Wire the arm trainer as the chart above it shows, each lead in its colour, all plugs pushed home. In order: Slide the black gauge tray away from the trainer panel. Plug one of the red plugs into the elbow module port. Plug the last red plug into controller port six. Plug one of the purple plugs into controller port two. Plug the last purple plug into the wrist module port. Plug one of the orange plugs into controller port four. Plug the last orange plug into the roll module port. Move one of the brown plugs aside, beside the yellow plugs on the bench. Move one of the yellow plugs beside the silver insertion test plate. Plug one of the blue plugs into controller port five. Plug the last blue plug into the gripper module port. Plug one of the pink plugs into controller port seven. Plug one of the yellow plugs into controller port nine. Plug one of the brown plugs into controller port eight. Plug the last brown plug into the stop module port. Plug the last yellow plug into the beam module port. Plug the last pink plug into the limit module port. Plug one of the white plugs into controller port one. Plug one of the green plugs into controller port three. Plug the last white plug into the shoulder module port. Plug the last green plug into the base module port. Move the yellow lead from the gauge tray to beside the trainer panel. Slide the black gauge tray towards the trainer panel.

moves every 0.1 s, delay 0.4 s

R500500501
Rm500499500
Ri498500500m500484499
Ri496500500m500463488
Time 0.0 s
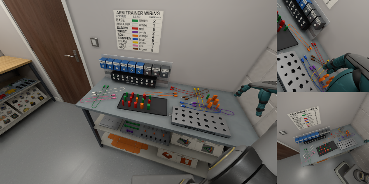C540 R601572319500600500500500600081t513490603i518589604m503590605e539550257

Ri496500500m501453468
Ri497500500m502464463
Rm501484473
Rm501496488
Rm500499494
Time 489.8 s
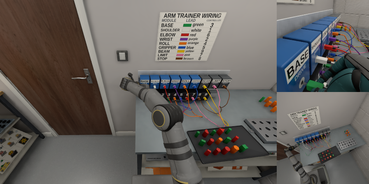C540 R513623407505575566600499493002t514529604i513550606m506538554e525580310

Rt502509497i502489496m500500499
Rt503511497i502488496
Rt503512496i502487495
Rt503514496i502486495
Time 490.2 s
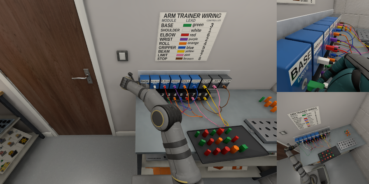C540 R513622408505575566600499493002t513529604i513550606m506538554e525580311

Rt503516494i503484493
Rt504522491i504478490
R500500502t504523490i504477489
R500500504
R500500505
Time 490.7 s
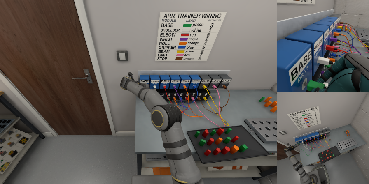C540 R513622408505575566600499493002t513529604i514550605m506538553e525580311

R500501506
R500501507
R499501508
R499501509
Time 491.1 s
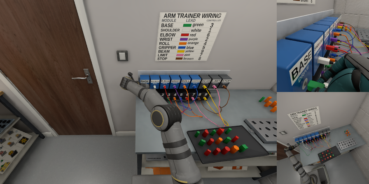C540 R513622409505575566600499493001t513530604i513549605m506538553e525581311

R500501509500500501500
R500503509
hold
R499502507
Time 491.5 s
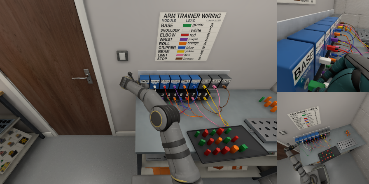C539 R513622410505575566600499493001t512531604i513550605m506538553e524583313

hold
hold
Rt507521491
R500501505
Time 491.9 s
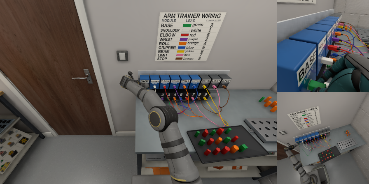C539 R513622411505575566600500492000t512531604i513550605m506538553e523584313

hold
hold
hold
hold
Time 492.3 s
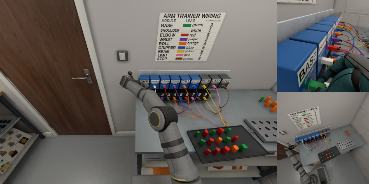C539 R513622411505575566600500492000t512531604i513551605m506538553e523585314

R500501502
R501500499
R501500498
R501499498
R501499498
hold
R500499500
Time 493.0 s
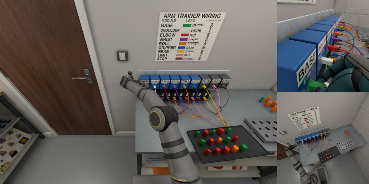C540 R513622410505575566600500493000t513531604i513550605m506538553e524583312

R500499501
R500499502
Rt505519492i504478490
Rt505522491i505476489
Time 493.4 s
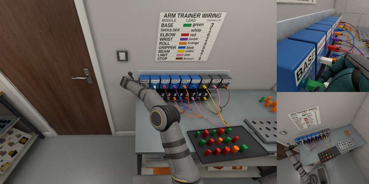C540 R513622410505575566600500493001t514531604i513550605m506538553e524582312

hold
hold
Rt503511496i502487495
Rt500499500i501500500
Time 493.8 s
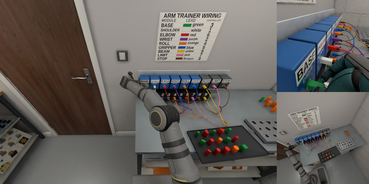C540 R513622410505575566600500493001t514531604i513550605m506538553e524583312

Ri500501500
R501500501t500498500i500501500
Rt501498500i500501500
Rt501497500i500502500
Rt500493500i500506499m500499503
Ri500505499m500498504
Ri500503500m499499506
Rm499500505
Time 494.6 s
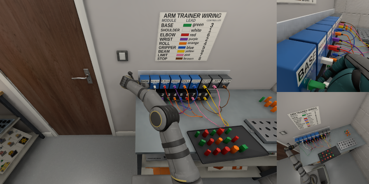C540 R513622410505575566600500493005t514528604i513553606m506538553e524583312

Rm500501505
Ri500499500m500500502
Rm500500502
hold
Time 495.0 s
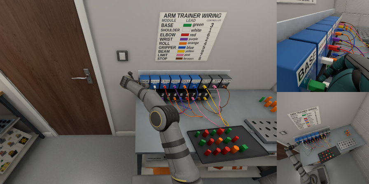C540 R513622410505575566600500493013t513522604i513558605m505536559e524583312

hold
R502489494
R503479488502499499500
R510471480509494496500
R518470474516488493500
R523477468522481491500
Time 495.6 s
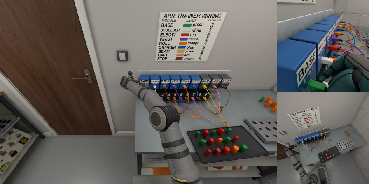C540 R513622410505575566600500493013t513522604i513558605m505536562e524583312

R524487464525474491500
R519504464523467493500
R514521465518462495500
R509534467512460498500
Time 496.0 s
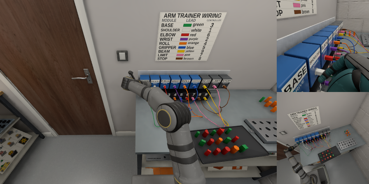C540 R516613405503567574600495500013t513522604i513558605m505536562e528572305

R506542469508459499500
R505543469505459501500
R505541467503458501500
R505536462500457501500
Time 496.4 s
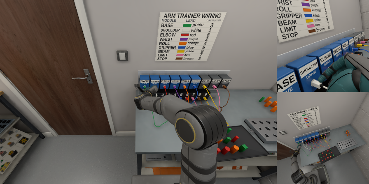C540 R521613394478546586593482533013t513521604i513558605m505536562e536557286

R505531456497455498500
R506527450494456496500
R507522448491459492500
R507517451491465490500
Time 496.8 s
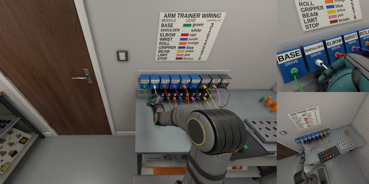C540 R521626384442541571569478569013t513521604i513558605m505536562e541555282

R506511460492473490500
R505506472494481492500
R503502485497489495500
hold
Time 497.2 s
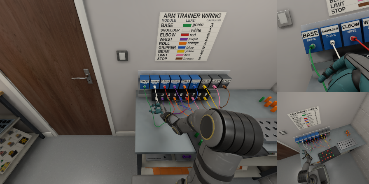C540 R522636364419550530524482595013t513521604i513558605m505536562e549556281

hold
hold
hold
R500500501
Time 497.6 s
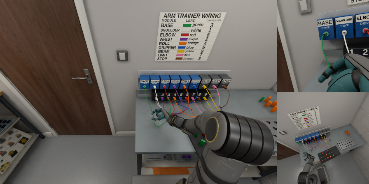C540 R524638356419557514507486599013t513521604i513558605m505536562e550555278

B500499500
B500493500
B501484500
B502475500
B502466500
B502458500
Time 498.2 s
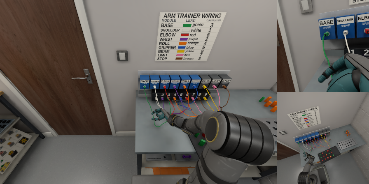C540 R524638356419557513506486599013t513521604i513558605m505536562e551555278

B503450501
B503444501
B504438500
B504433500
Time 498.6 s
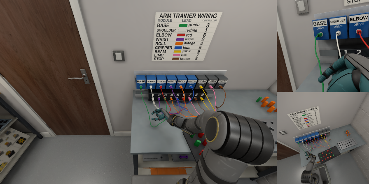C540 R524638356419557513506486599013t513521604i513558605m505536562e553555278

B504428500
B504426501
B504424501
B504424500
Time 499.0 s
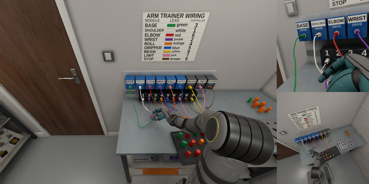C540 R524638356419557513506486599013t513521604i513558605m505536562e554555279

B504425500
B504427500
B504430501
B504435501
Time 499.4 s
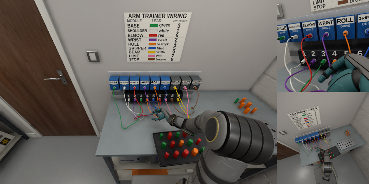C540 R524638356419557513506486599013t513521604i513558605m505536562e550555279

B504440501
B503446500
B502453500
B502461500
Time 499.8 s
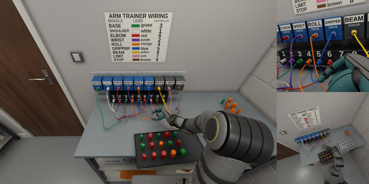C540 R523638356419557513506486599013t513521604i513558605m505536562e553555279

B502470500
B502478500
B501488500
hold
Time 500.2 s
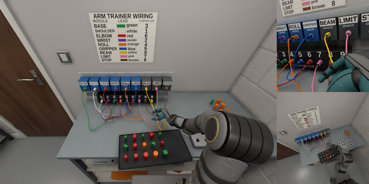C540 R523638356419557513506486599013t513521604i513558605m505536562e551555279

hold
hold
hold
hold
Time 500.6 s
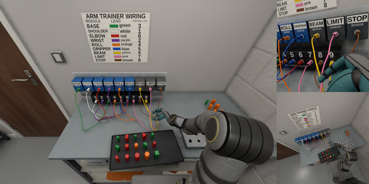C540 R523638356419557513506486599013t513521604i513558605m505536562e549555278

hold
R505501496499496496500
R511503491497491492500
R519507486495484485500
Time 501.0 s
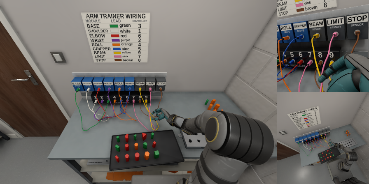C540 R524638356419557513506486599013t513521604i513558605m505536562e550555278

R525512483494480479500
R527517486495478475500
R526521490497479474500
R521521496498482477500
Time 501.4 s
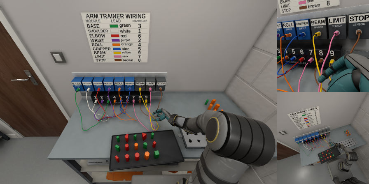C540 R525638354421561508500487599013t513521604i513558605m505536562e550555278

R515519498499486482500
R508512500500492489500
R504506500
hold
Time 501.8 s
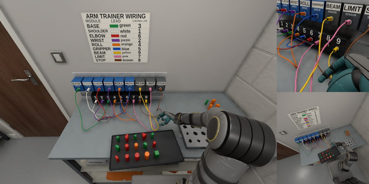C540 R535646349444582486472497596013t513521604i513558605m505536562e551555279

hold
hold
R495505499500497501500
R490511498499495501500
